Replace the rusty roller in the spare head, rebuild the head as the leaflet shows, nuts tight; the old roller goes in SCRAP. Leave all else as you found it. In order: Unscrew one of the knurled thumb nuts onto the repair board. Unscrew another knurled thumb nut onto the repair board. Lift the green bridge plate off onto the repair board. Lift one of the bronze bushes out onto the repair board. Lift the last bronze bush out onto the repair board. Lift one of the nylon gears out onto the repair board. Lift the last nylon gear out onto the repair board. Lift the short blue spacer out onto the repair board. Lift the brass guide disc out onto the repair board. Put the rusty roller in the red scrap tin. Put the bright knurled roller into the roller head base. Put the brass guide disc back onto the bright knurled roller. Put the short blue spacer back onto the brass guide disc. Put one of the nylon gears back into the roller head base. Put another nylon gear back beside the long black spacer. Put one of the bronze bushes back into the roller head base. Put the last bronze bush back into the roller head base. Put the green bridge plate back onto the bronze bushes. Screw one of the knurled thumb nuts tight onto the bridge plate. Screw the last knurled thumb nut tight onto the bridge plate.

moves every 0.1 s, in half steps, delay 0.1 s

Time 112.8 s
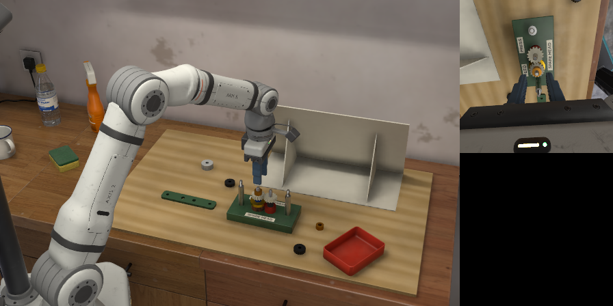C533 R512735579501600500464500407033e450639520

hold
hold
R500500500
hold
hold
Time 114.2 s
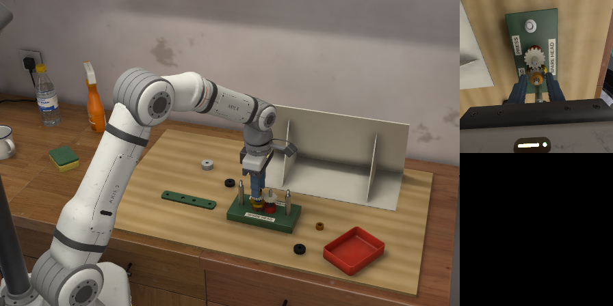C533 R512746579500600500464500407033e453642522

hold
R500500500500500500484
hold
hold
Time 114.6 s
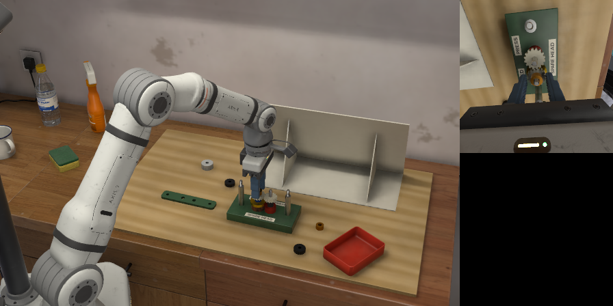C533 R512746579500600500464500407030e453642523

hold
hold
hold
R500498500500500500495
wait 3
R500488500
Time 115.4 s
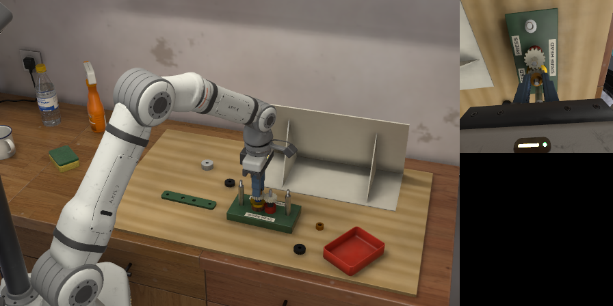C533 R512746579500600500464500407020e453642523

R498476499
R498464499
R498458499
R491462495
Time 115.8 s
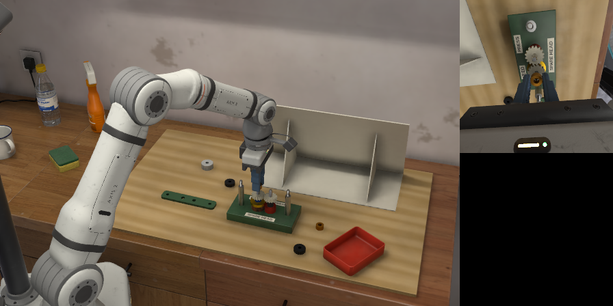C533 R512740579500600500464500407020e452641521

R478470489
R451482477499498502500
R427490465
R415498458
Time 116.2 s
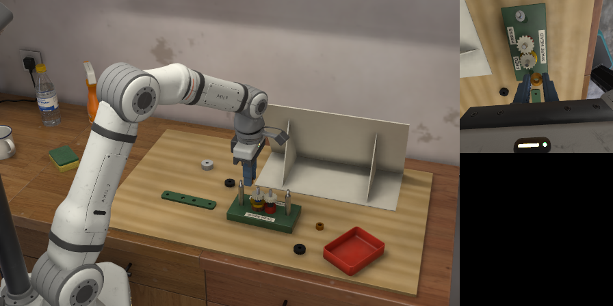C533 R504735576500600500465500406020e447636517

R411504456
R412520459
R422536462
R445558473
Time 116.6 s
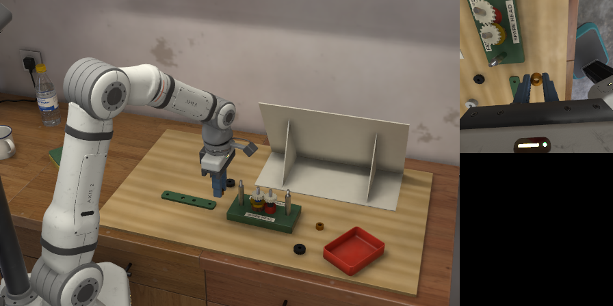C533 R485738567500600500465500406020e435629508

R469576484
R487586494
R496584499
R498566499
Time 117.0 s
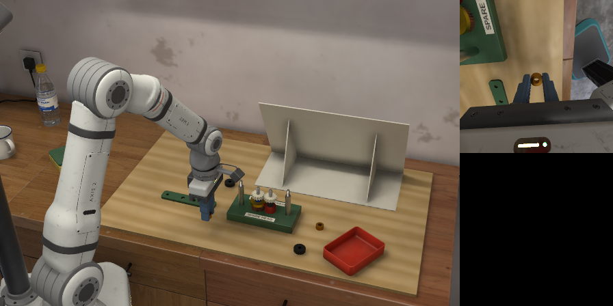C533 R479754564499600500465500406020e435630511

R500546500
R500528500
R500520500
hold
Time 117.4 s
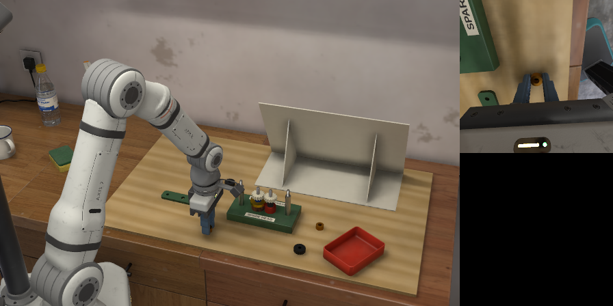C533 R479764564499600500465500406020e440634517

R500502500
hold
hold
R500500500500500500510
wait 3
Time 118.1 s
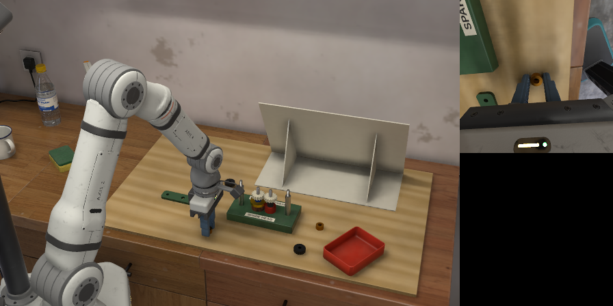C533 R479765564499600500465500406028e441634518

hold
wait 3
R500486500
R500468500
R500442500
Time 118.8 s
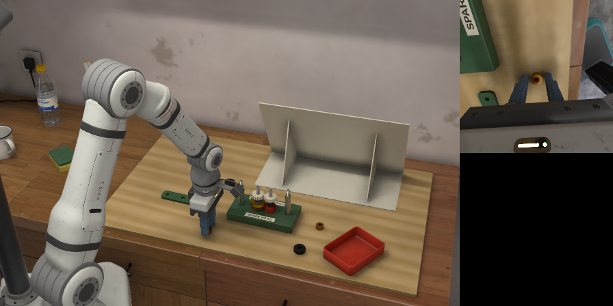C533 R479763564499600500465500406030e440634517

R502418501
R513406504
R531406509
R556422517
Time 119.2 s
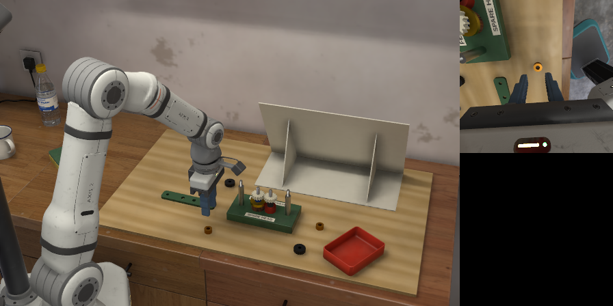C533 R481745564500600500465500406030e434629509

R575444523500500500513
R590470527
R595488531
R597496531
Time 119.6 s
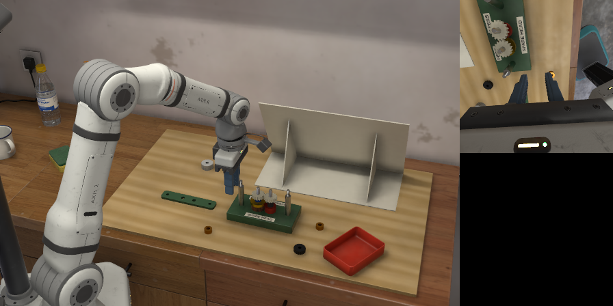C533 R498734569499600500465500406030e439631510

R596500529
R582504525
R563506519
R534508510
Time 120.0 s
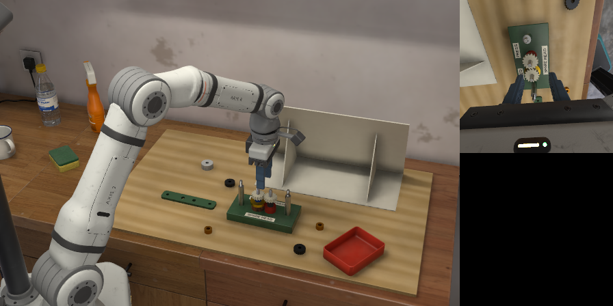C533 R517734575499600500465500406043e452639518

R511510503
R499508502
hold
hold
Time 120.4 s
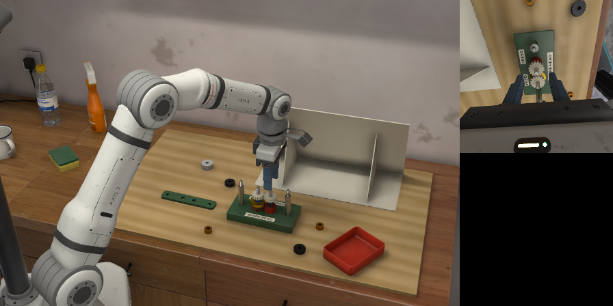C533 R520736576499600500465500406043e455642520

hold
R500512500
R500528500
R500544500500502500500
R501552498
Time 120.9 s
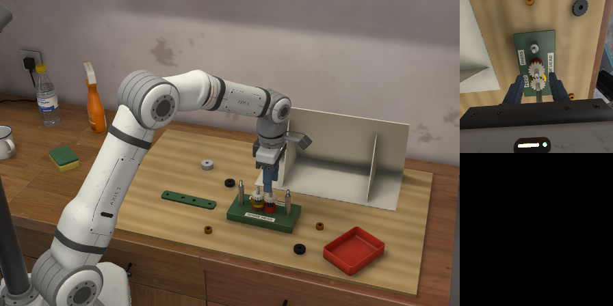C533 R520739576500600500465500406043e456642521

R500542500
R500526500
R498512499
hold
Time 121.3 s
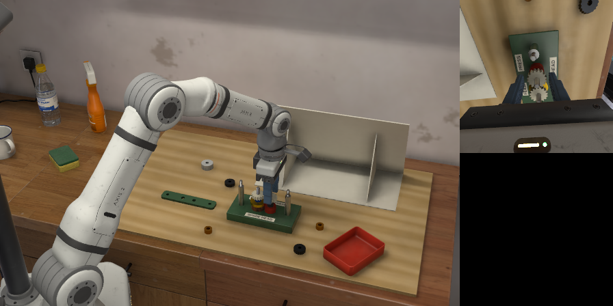C533 R520748576500600500464500407043e458645523

hold
R500498500500500500485
hold
hold
hold
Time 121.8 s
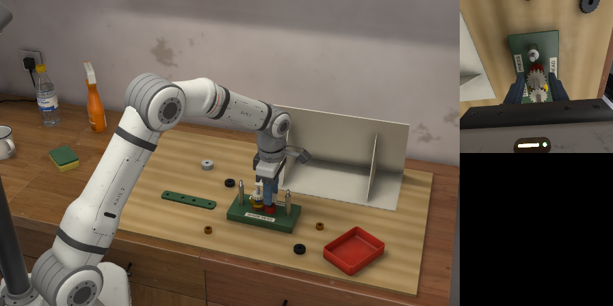C533 R520748576500600500464500407033e458645523

hold
hold
R500500500500500500495
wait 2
R498488499
R498476499
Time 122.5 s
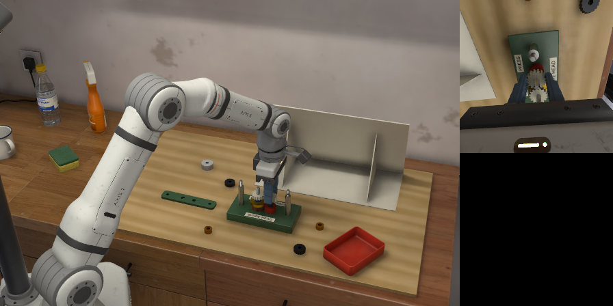C533 R520748576500600500464500407031e458645523

R500464500
R500460500
R501458498
R500460494
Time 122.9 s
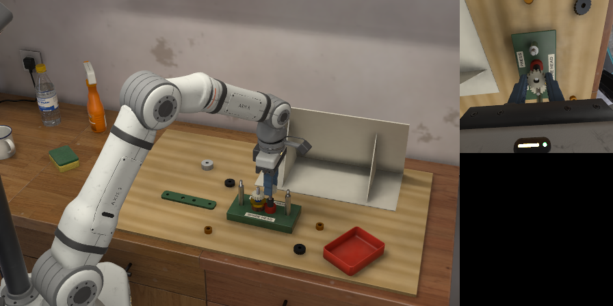C533 R520741576500600500464500407031e456643521

R504470474
R507480450
R513492422
R515500408
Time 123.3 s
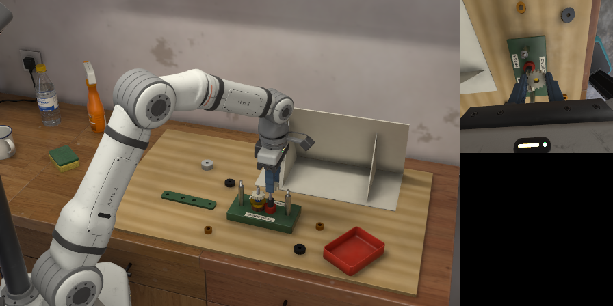C533 R521735568500600500464500407031e454640516

R515518408498500499500
R512536418
R510560440
R507578464
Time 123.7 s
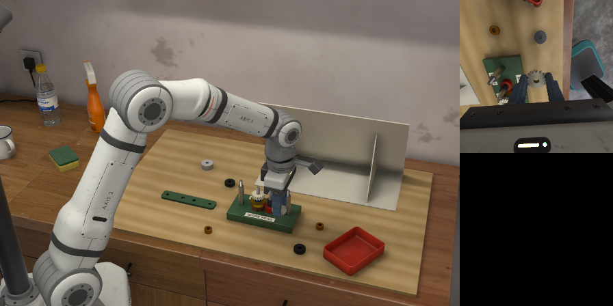C533 R524740550500600500464500407031e454636508

R502588486
R501586498
R500566500
R500546500
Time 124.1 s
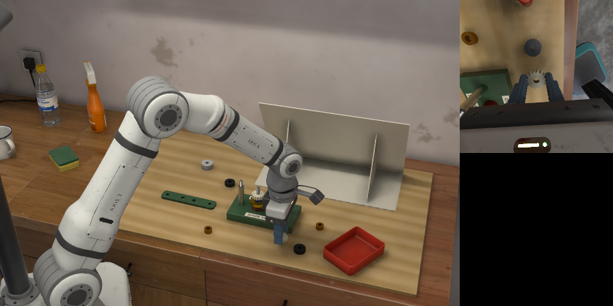C533 R524759547500600499464499407031e461641510

R500528500
R498520499
hold
hold
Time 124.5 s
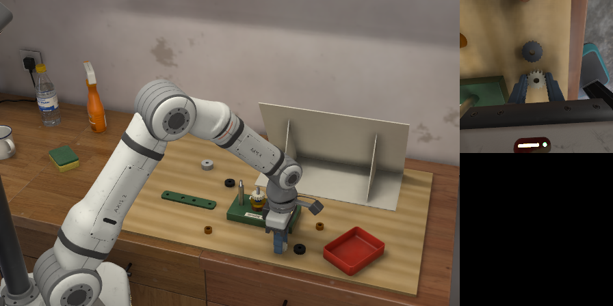C533 R524765547500600500464500407031e464644512

R500502500
hold
hold
R500500500
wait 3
R500500500500500500510
hold
hold
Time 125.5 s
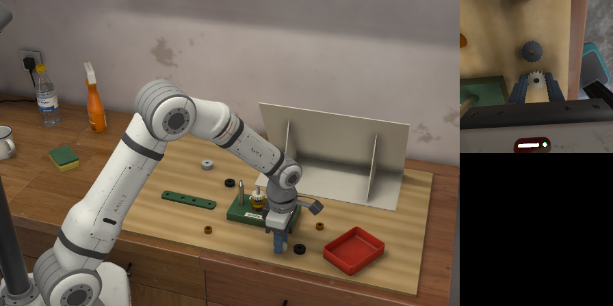C533 R524765547500600500464500407037e464644512

hold
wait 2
R500486500
R500466500
R498436501
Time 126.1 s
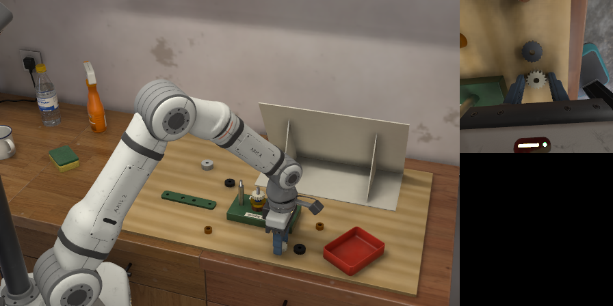C533 R524764547500600500464500407041e464643512

R497412503
R493398517
R486402533
R476424560
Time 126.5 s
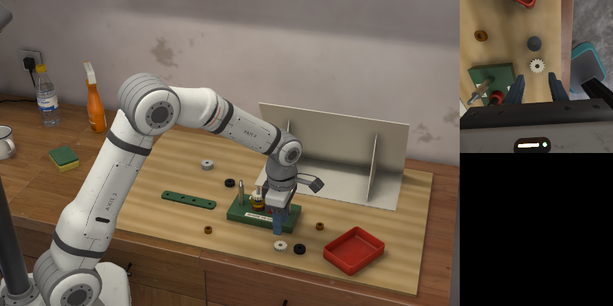C533 R524746548500600500464500407041e456638508

R469450583
R465476594
R463494593
R466502584
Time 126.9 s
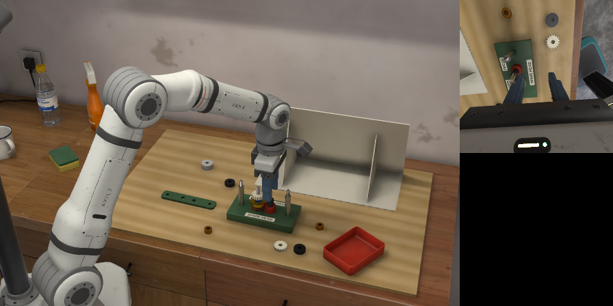C533 R518734564500600499464499407041e451636513

R473504569
R483510541
R493512515
R500508500
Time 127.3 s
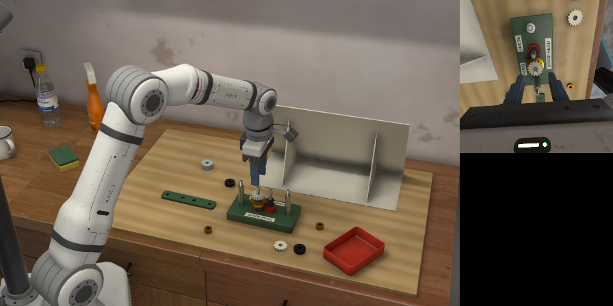C533 R512736579500600499464499407041e451640520

hold
R500500500
hold
hold
R500514500
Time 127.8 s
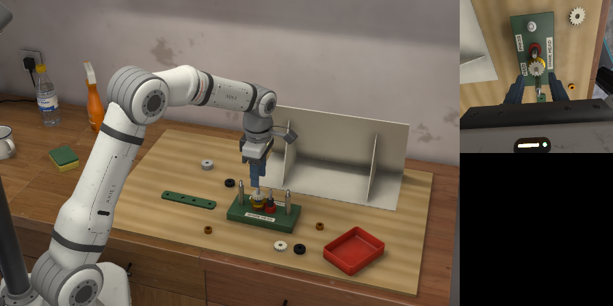C533 R512736579500600500464500407041e451640520

R500528500
R500544500
R500552500500498500500
R500544500
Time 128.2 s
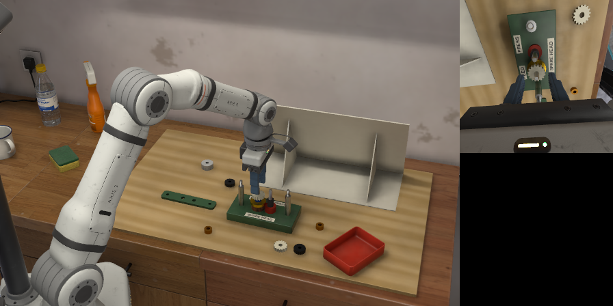C533 R512744579500600500464500407041e452641522

R500526500
R499510498
hold
R500500500
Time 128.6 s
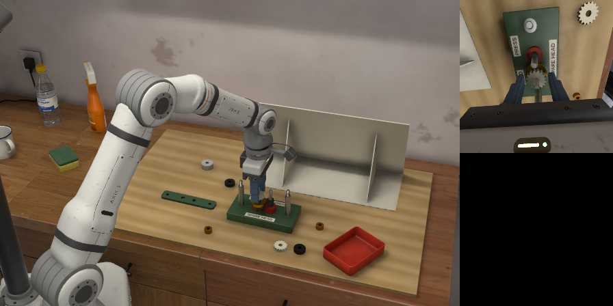C533 R512749579500600500465500406041e454643523

R500500500500500500486
hold
hold
hold
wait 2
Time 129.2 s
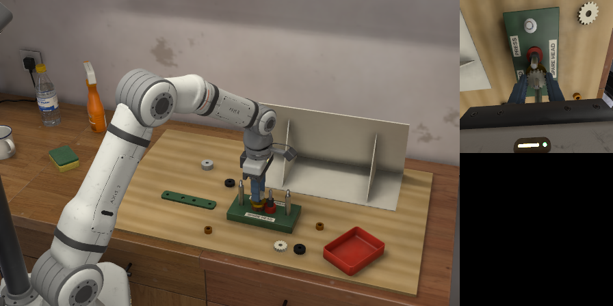C533 R512749579500600500465500406031e454643523

R500500500500500500495
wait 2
R500488500
R500476500
R500464500
R498460499
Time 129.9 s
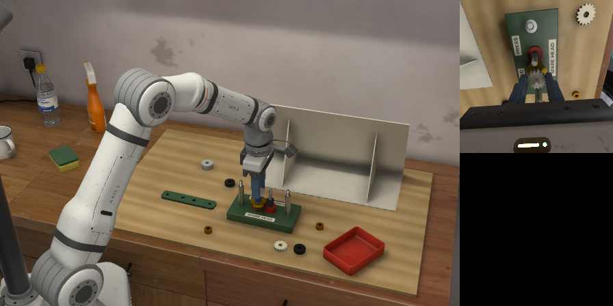C533 R512745579500600500465500406031e453642523

R498458499
R495460496
R480470482
R460480465
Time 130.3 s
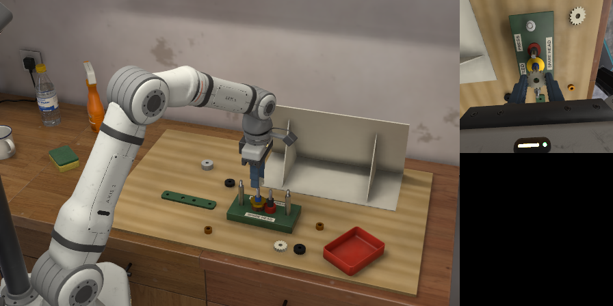C533 R510736578500600500465500406031e449638519

R440490449
R429500439
R431518439
R439536446500502500500
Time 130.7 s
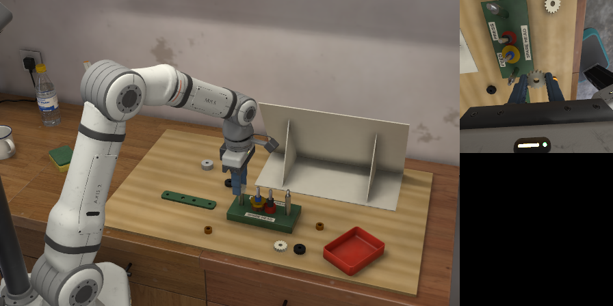C533 R496737565500600500465500406031e439631509

R457558462
R474578475
R488588490
R499586498
